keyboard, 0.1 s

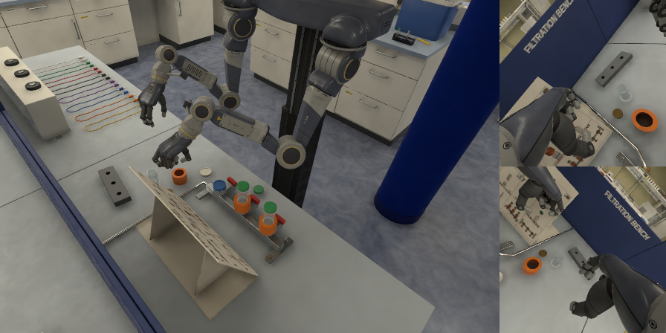R -325 678 978, 0 100 0, -50 0 -86, 57, tips 14 10 125, 24 82 126, 6 82 125, -10 40 66, -22 39 60. L -225 713 759, 1 100 0, 92 -1 39, 29, tips 16 -16 107, 16 -77 107, 6 -43 74, -10 -40 67, -21 -39 60. Base. Camera 895, 3 68 73, 100 -4 0

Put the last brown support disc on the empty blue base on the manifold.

R> x1 L> a14 f16 w9 e2
